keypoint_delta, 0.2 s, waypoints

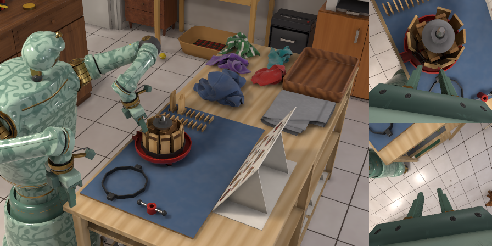R -327 1003 1052, 1 100 1, 71 0 -70, 34. L -155 1129 1601, 27 95 14, 46 1 -89, 42. Base. Camera 1297, 1 57 82, 100 -1 0

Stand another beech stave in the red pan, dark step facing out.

R500500500 L517478525491503498486503495 B500500500
